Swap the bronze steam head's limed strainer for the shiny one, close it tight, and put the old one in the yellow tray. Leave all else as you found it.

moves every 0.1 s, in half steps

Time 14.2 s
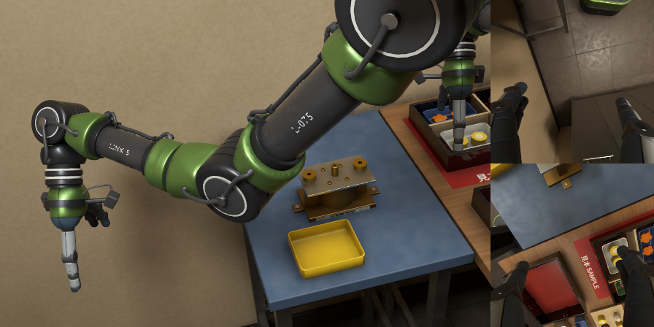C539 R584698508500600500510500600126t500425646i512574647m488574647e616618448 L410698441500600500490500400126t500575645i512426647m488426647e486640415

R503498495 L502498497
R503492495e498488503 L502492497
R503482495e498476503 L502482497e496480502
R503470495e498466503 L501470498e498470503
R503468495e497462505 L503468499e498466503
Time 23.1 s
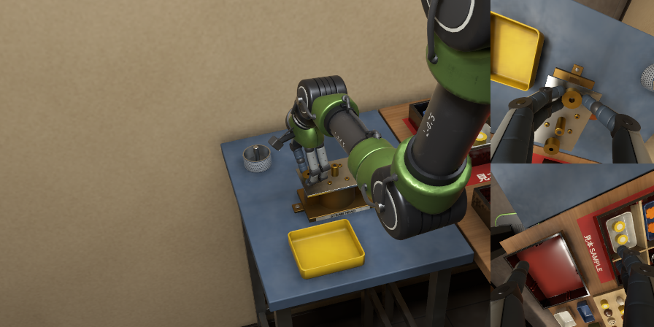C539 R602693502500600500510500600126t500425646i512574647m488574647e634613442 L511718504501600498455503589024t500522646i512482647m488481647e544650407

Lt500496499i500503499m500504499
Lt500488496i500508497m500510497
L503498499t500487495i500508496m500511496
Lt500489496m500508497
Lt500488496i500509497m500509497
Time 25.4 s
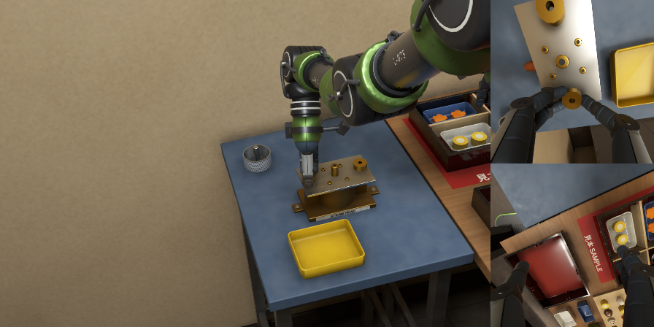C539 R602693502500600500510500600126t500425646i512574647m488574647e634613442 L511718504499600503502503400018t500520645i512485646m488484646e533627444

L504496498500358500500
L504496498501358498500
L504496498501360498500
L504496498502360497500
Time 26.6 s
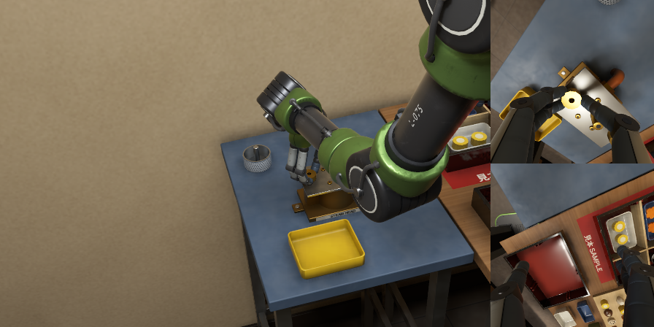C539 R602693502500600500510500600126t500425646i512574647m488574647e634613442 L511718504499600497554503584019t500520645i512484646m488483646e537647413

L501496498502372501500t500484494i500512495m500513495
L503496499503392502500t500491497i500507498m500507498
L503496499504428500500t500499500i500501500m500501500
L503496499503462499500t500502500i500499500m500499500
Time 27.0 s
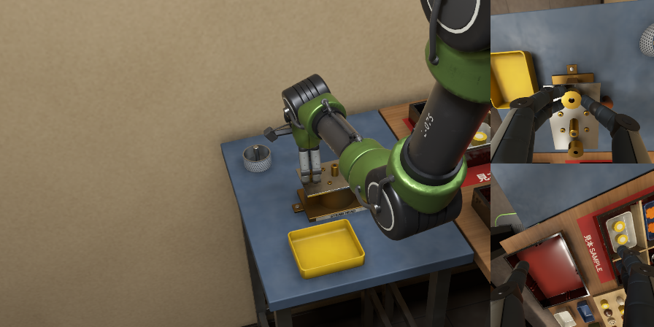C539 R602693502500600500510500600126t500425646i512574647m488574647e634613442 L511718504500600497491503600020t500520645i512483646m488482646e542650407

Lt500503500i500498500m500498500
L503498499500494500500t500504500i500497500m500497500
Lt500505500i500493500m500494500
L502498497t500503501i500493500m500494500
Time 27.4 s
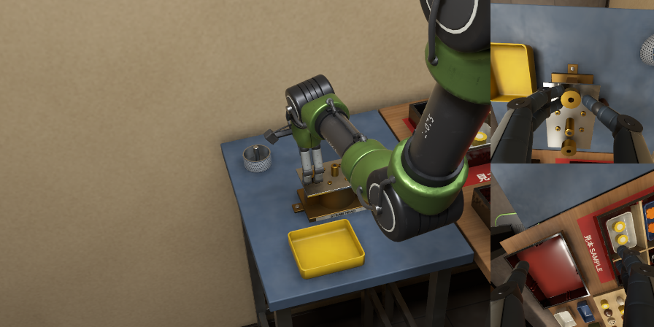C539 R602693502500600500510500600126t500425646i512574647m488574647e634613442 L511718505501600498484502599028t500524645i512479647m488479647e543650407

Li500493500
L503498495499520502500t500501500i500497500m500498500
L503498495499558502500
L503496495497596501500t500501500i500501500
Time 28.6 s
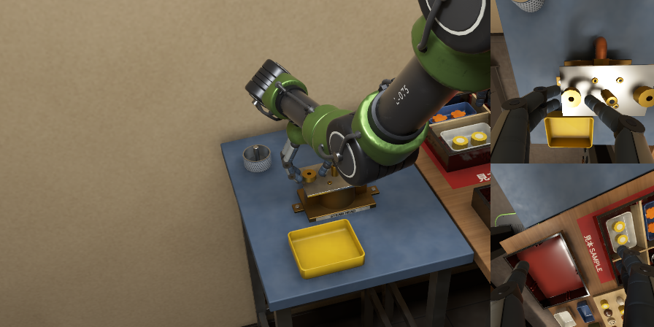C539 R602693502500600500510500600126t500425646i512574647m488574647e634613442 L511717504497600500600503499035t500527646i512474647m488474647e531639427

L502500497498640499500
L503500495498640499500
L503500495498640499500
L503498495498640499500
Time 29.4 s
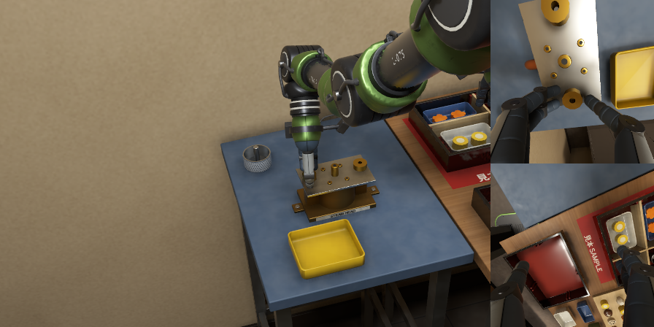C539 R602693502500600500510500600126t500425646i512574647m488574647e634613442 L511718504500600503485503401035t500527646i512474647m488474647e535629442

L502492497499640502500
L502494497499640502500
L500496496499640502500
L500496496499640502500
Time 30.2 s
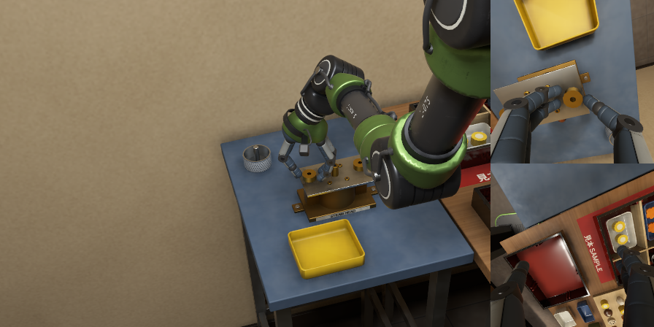C539 R602693502500600500510500600126t500425646i512574647m488574647e634613442 L511717504503600498404503528030t500524646i512477647m488477647e545647416

L501502498502632501500t500500499i500505500m500505500
L503502499502624501500t500501500i500505500m500505500
L500500500502588501500i500505500m500505500
L500498500i500505500m500505500
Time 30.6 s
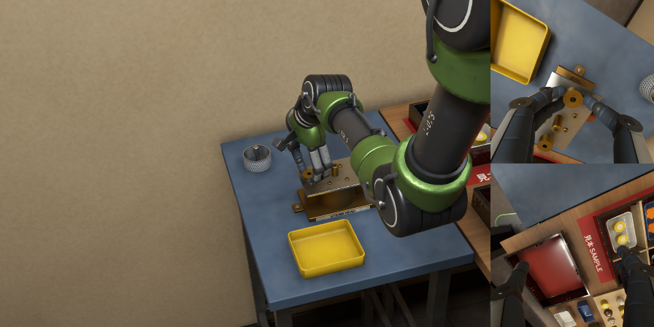C539 R602693502500600500510500600126t500425646i512574647m488574647e634613442 L511718504501600497448503585025t500525646i512482647m488483647e544650408

L499498497502484501500i500501500m500505500
L502498497500432500500t500496499i500504499m500503499
L501500498500392500500t500490497i500508497m500507497
L499498497500372500500t500484494i500512495m500511495
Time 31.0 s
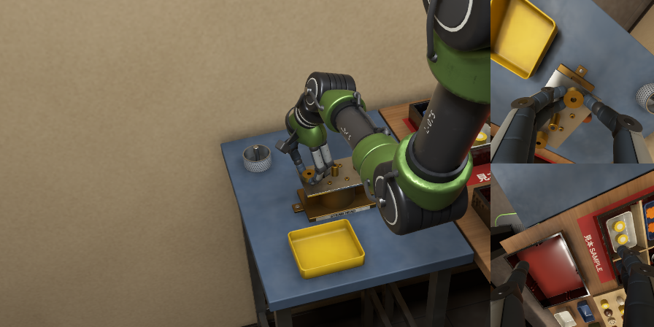C539 R602693502500600500510500600126t500425646i512574647m488574647e634613442 L511718504502600498427503568022t500524645i512484647m488485647e545649410

L499498497501364503500t500487495i500509496m500509496
L499496497501362503500t500490497i500506498m500508497
L500496496501362503500
L500496496501362503500
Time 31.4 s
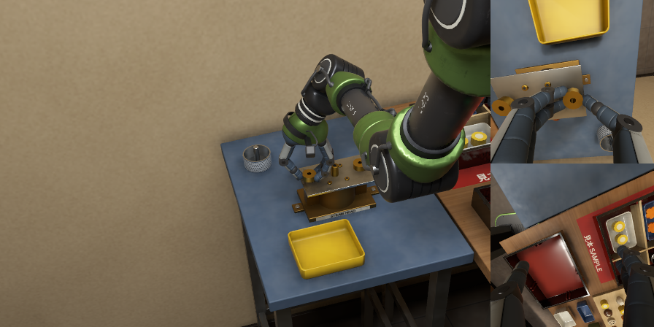C539 R602693502500600500510500600126t500425646i512574647m488574647e634613442 L511718504503600500400503492021t500522645i512485646m488484646e544645421

L500496496499360502500
L501496494499360502500
L501496494498360499500
L503496495500362500500
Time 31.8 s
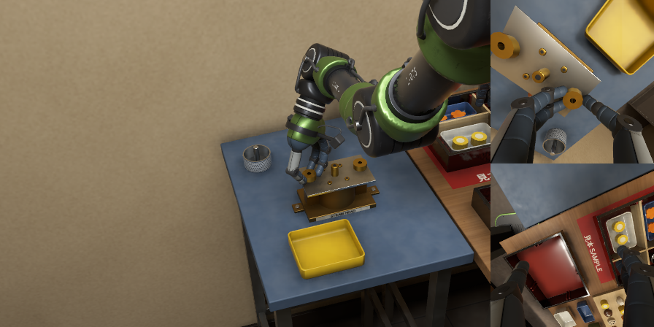C539 R602693502500600500510500600126t500425646i512574647m488574647e634613442 L511718504501600502440503420021t500522645i512485646m488484646e540635436

L504496493498362499500
L504496493500362500500i500507498
L504496493498362499500
L503496495500362500500t500490497i500508497m500511496
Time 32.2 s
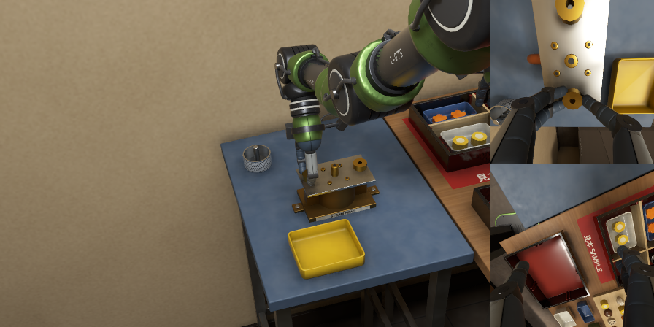C539 R602693502500600500510500600126t500425646i512574647m488574647e634613442 L511718504499600503520503402020t500522645i512485646m488483647e532627444

L503496495500360500500t500489497i500509497m500512496
L505496496500360500500t500488496i500510496m500514495
L505496496501360498500
L505496496503362499500
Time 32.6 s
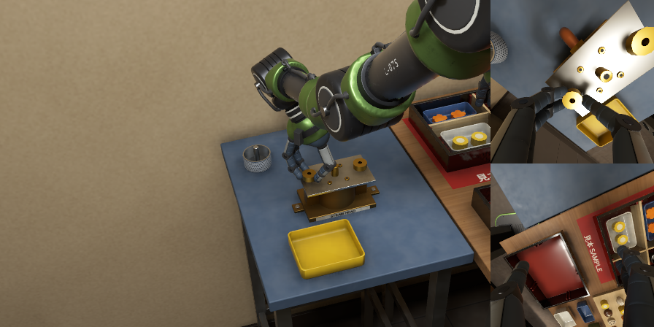C539 R602693502500600500510500600126t500425646i512574647m488574647e634613442 L511718504497600500586503450020t500521645i512485646m488483647e529631437

L505496496503362499500
L505496499503360499500
L505496499503360499500
L504496498503360502500
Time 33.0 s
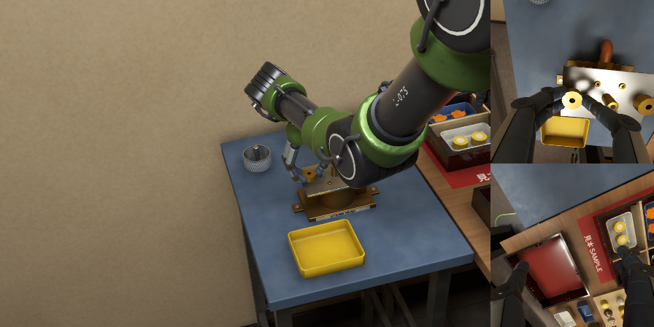C539 R602693502500600500510500600126t500425646i512574647m488574647e634613442 L511718504498600498595503531020t500521644i512485646m488483647e532642423

L504496498503360502500
L504496498503360502500
L504496498503364502500
L503496499503370502500
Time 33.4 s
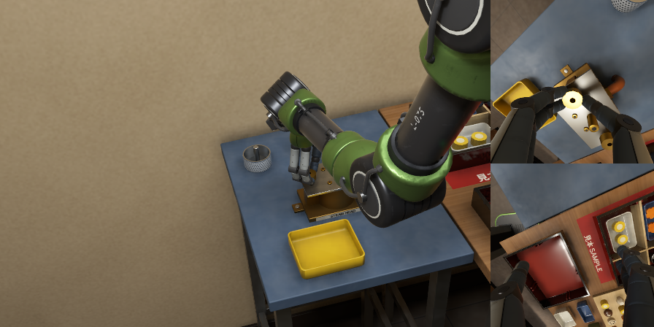C539 R602693502500600500510500600126t500425646i512574647m488574647e634613442 L511718504500600496540504592020t500521645i512485646m488484647e539648411

L503496499505386503500t500492498i500507498m500508497
L503496499505420503500t500498500i500501500m500502500
L502496501504456505500t500501500i500499500m500499500
L502496501502482504500t500502500i500497500m500497500
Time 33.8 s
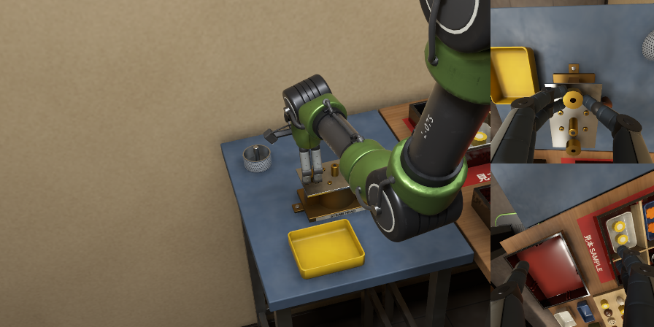C539 R602693502500600500510500600126t500425646i512574647m488574647e634613442 L511718504501600497487503599022t500523645i512484646m488483647e542650407

Lt500503500i500496500m500496500
Lt500504500i500493500m500493500
Lt500504500i500492500m500493500
Lt500501500
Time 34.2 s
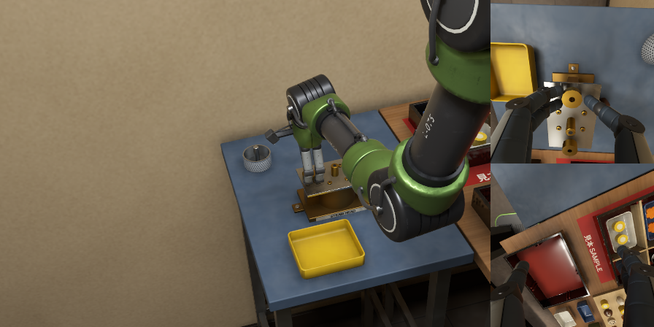C539 R602693502500600500510500600126t500425646i512574647m488574647e634613442 L511718504501600498484502599032t500527645i512478646m488477647e543650407

Li500497500
hold
hold
L499496497
hold
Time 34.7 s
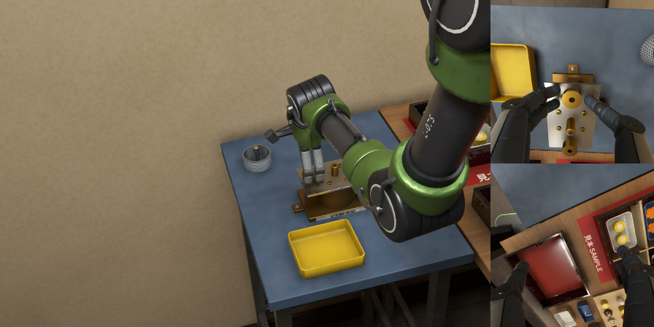C539 R602693502500600500510500600126t500425646i512574647m488574647e634613442 L511717504500600498484502599035t500527645i512475646m488475647e543650407

hold
hold
L502498497500540500500
L504496498498582499500
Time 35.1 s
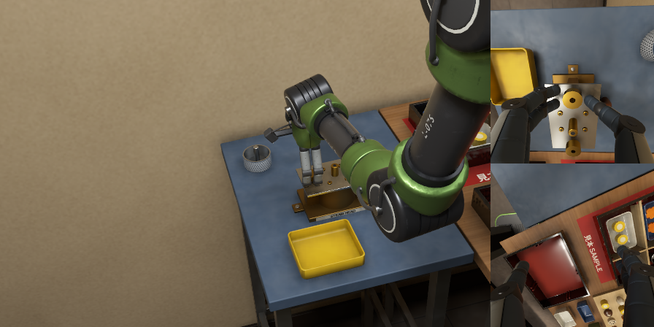C539 R602693502500600500510500600126t500425646i512574647m488574647e634613442 L511717504500600497496503600035t500527645i512475646m488475647e542650407

L504496498498616499500
L503494499500630500500
L502494501503638499500
L502494501501640498500
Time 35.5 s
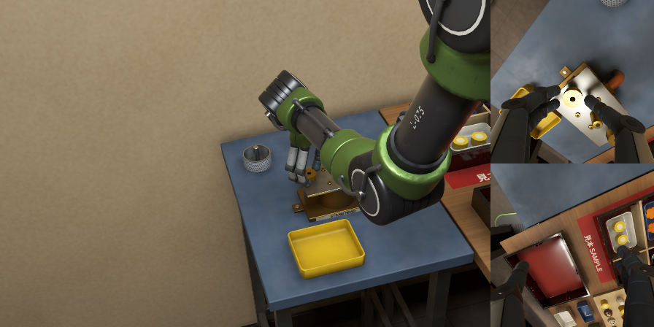C539 R602693502500600500510500600126t500425646i512574647m488574647e634613442 L511717504498600498568503573035t500527645i512475646m488474647e537647413

L503496499501640498500
L502496497500640500500
L502496497499640497500
L502496497498640499500
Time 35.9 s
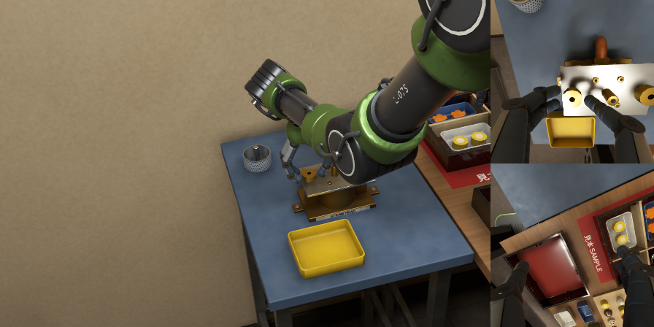C539 R602693502500600500510500600126t500425646i512574647m488574647e634613442 L511717504497600500600503497035t500527645i512475646m488474647e531640426

L502498497498640499500
L503498495498640499500
L505498496498640499500
L503498495498640499500
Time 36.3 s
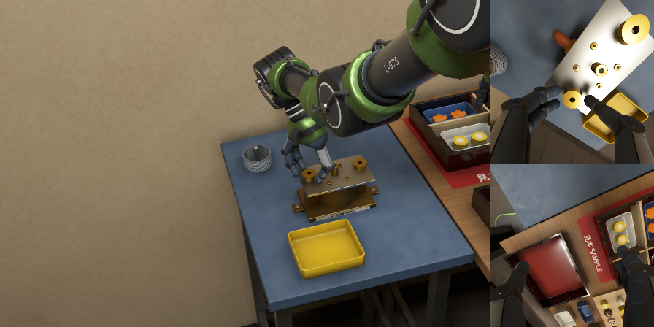C539 R602693502500600500510500600126t500425646i512574647m488574647e634613442 L511718504498600502563503422035t500527645i512475646m488474647e529629440

L505496496498640499500
L503496495499640502500
L503494495499640502500
L503494495499640502500
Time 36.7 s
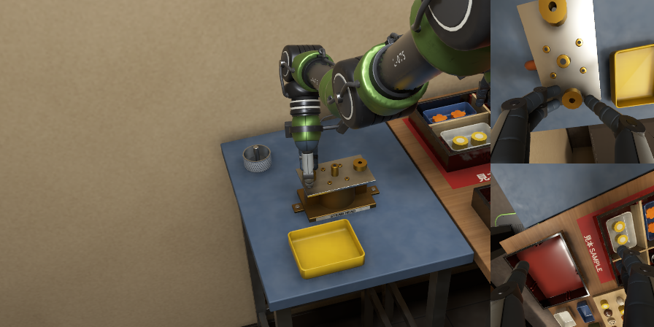C539 R602693502500600500510500600126t500425646i512574647m488574647e634613442 L511717504500600503483503401035t500527645i512475646m488474647e534629442

L502492497499640502500
L500494496499640502500
L500496496499640502500
L502496497499640502500
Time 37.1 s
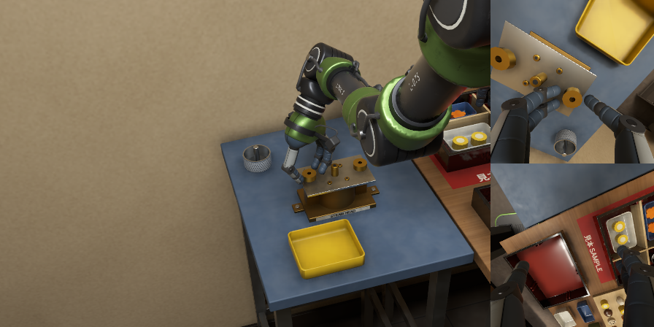C539 R602693502500600500510500600126t500425646i512574647m488574647e634613442 L511717504502600501415503448035t500527645i512475646m488474647e541638432

L502498497500640500500
L502498497500640500500t500499500i500501500m500502499
L501498498500638500500t500496500i500505500m500506499
L501498498502638501500m500505500
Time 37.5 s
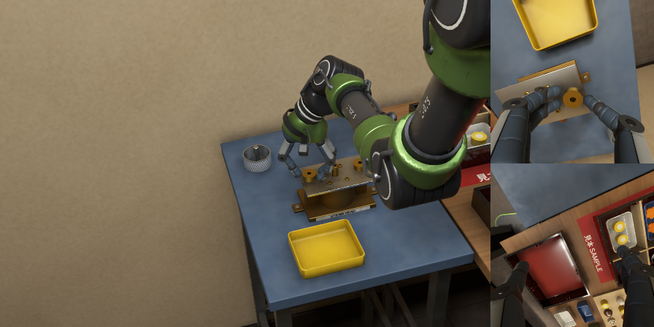C539 R602693502500600500510500600126t500425646i512574647m488574647e634613442 L511717504503600498405504530030t500525645i512477646m488477646e544646417

L501500498502634501500t500496500i500505500m500504500
L501500498502630501500t500496500i500505500m500504500
L500500500503606502500t500501500i500505500m500505500
L500500500503564502500t500501500i500505500
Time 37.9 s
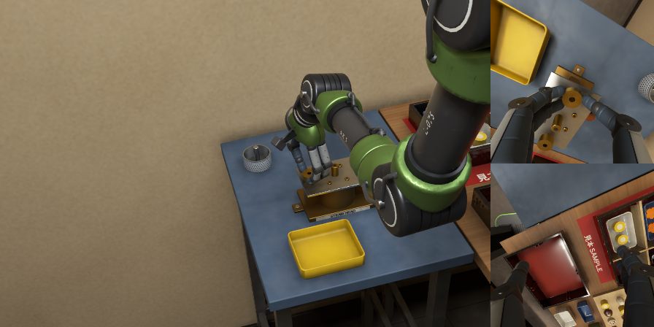C539 R602693502500600500510500600126t500425646i512574647m488574647e634613442 L511717504501600497449503586024t500523645i512481647m488482646e544650408

L499498497502508501500i500501500m500504500
L502498497500450500500t500497499i500503499m500501499
L500498496500406500500t500491498i500507498m500505498
L501498498500380500500t500486495i500510496m500509496
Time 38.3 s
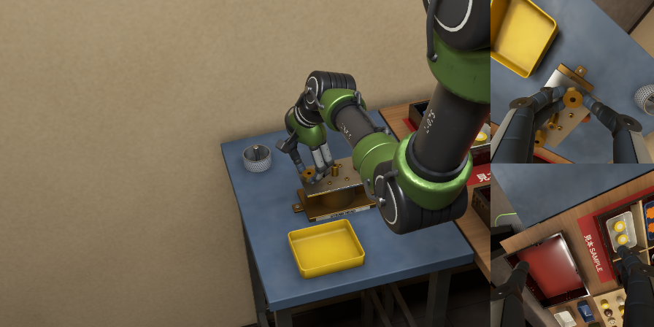C539 R602693502500600500510500600126t500425646i512574647m488574647e634613442 L511717504502600498426503567022t500522645i512483646m488484646e544650409

L499498497500368500500t500489497i500507498m500507498
L500498496501362503500t500489497i500507498m500507498
L500496496501360503500
L500498496501360503500i500508497m500508497
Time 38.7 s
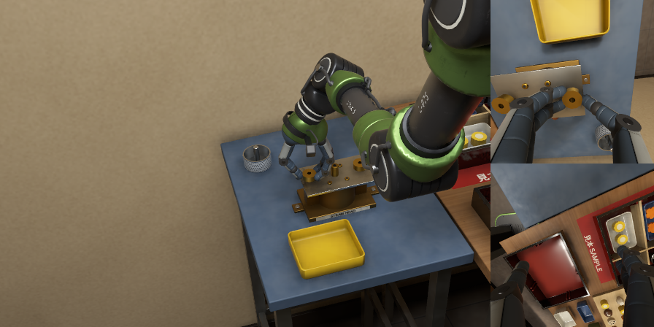C539 R602693502500600500510500600126t500425646i512574647m488574647e634613442 L511717504503600500401503490021t500521645i512483646m488484646e544645420

L500498496499362502500t500489496
L503498495499362502500i500509497m500509497
L503496495498362499500t500489496
L503496495500362500500t500488496
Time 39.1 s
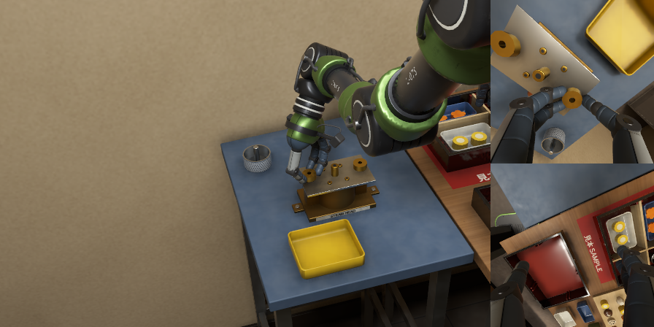C539 R602693502500600500510500600126t500425646i512574647m488574647e634613442 L511717504501600502441503419021t500521645i512483646m488484646e540636435

L503496495500362500500t500487496i500510497m500510497
L503496495500360500500i500511496
L503496495500360500500t500486495
L505496496498360499500
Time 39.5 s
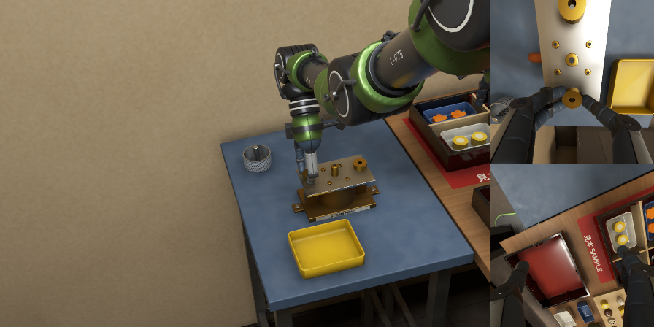C539 R602693502500600500510500600126t500425646i512574647m488574647e634613442 L511717504499600503522503402020t500521644i512483646m488484646e533628443

L505496496498362499500
L504496498501362498500
L504496498503362499500
L504496498503362499500
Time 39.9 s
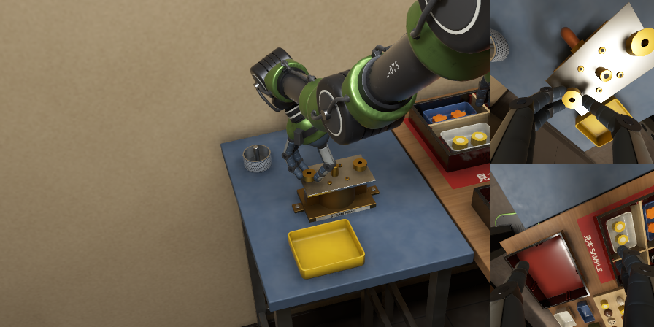C539 R602693502500600500510500600126t500425646i512574647m488574647e634613442 L511717504497600501587503451020t500521644i512483646m488484646e529631438

L504496498501362498500
L503496499501360498500
L503496499501360498500
L503496499502360501500
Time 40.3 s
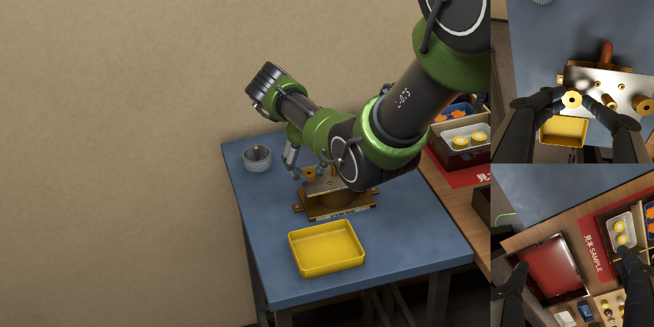C539 R602693502500600500510500600126t500425646i512574647m488574647e634613442 L511717504497600498594503534020t500521644i512483646m488484646e532641424

L503498499502362501500
L503498499502362501500
L501498498503364499500
L501496498502368501500
